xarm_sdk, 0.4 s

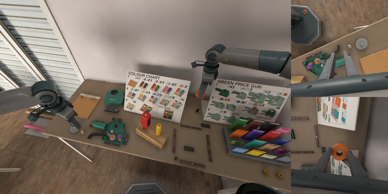R 629 -383 213, -2 -8 -100, 91 -41 2, 51. L 463 350 175, 0 0 -100, 52 85 0, 26. Base. Camera 134 -5 763, 65 -4 -76, -6 -100 0
right.set_servo_cartesian([628.6, -383.5, 212.5, 179.1, 4.4, 65.8])
right.set_gripper_position(339)
left.set_servo_cartesian([462.8, 350.1, 175.4, -179.9, 0.1, 148.6])
left.set_gripper_position(172)
base.move(0.0, 0.0, 0.0)

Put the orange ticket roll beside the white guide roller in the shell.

right.set_servo_cartesian([572.1, -274.9, 265.9, 180.1, 4.8, 75.5])
right.set_gripper_position(276)
left.set_servo_cartesian([455.7, 399.7, 150.7, -180.1, 0.0, 148.7])
base.move(0.0, -0.1, 0.0)
